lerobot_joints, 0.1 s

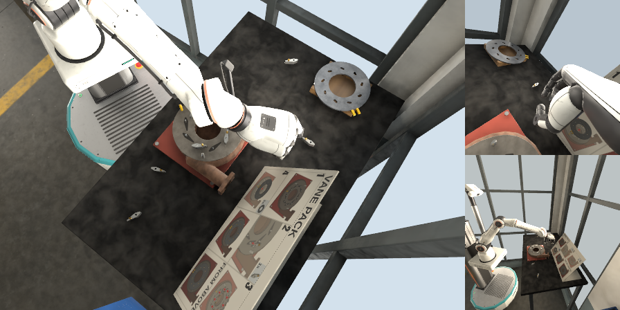R joints -17 34 78 29 47 -68, 726 331 76, -2 14 -99, 65 75 9, 9, tips 24 45 155, 25 88 157, 9 62 105, -14 57 94, -30 55 85. Torso joints 437. Base. Camera 940 62 881, -27 17 -95, 54 84 0
{"j1.pos": -16.9, "j2.pos": 33.9, "j3.pos": 78.0, "j4.pos": 29.1, "j5.pos": 46.8, "j6.pos": -68.2, "grip.pos": 7, "thumb_x.pos": 24.4, "thumb_y.pos": 44.6, "thumb_z.pos": 155.2, "index_x.pos": 25.1, "index_y.pos": 88.4, "index_z.pos": 156.8, "middle_x.pos": 8.9, "middle_y.pos": 61.5, "middle_z.pos": 105.1, "ring_x.pos": -13.9, "ring_y.pos": 57.3, "ring_z.pos": 93.6, "little_x.pos": -30.3, "little_y.pos": 55.4, "little_z.pos": 84.7, "t1.pos": 437.1, "forward.pos": 0.0, "left.pos": 0.0, "turn_left.pos": 0.0}

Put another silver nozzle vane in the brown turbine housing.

{"j1.pos": -19.0, "j2.pos": 42.3, "j3.pos": 65.5, "j4.pos": 26.2, "j5.pos": 52.1, "j6.pos": -73.1, "grip.pos": 7, "thumb_x.pos": 24.3, "thumb_y.pos": 43.8, "thumb_z.pos": 155.1, "index_x.pos": 25.0, "index_y.pos": 88.3, "index_z.pos": 156.7, "middle_x.pos": 8.8, "middle_y.pos": 61.6, "middle_z.pos": 105.3, "ring_x.pos": -14.0, "ring_y.pos": 58.0, "ring_z.pos": 93.0, "little_x.pos": -29.6, "little_y.pos": 55.7, "little_z.pos": 84.1, "t1.pos": 437.1, "forward.pos": 0.0, "left.pos": 0.0, "turn_left.pos": 0.0}
